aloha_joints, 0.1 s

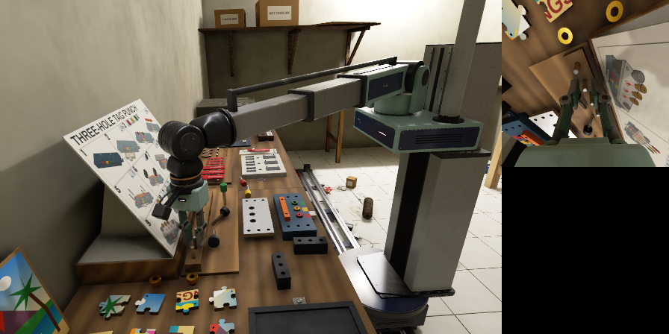R joints -37 87 211 220 0 -87 -33, 761 533 59, 0 0 -100, 94 -34 0, 20. Torso joints 687. Base. Camera 648 1079 443, -3 -93 -37, -100 5 -3
[-0.643, 1.514, 0.211, 0.220, 0.000, -1.518, -0.579, 0.21, 0.687, 0.000, 0.000, 0.000]

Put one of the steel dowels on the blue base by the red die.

[-0.643, 1.514, 0.211, 0.220, 0.000, -1.518, -0.579, 0.00, 0.687, 0.000, 0.000, 0.000]
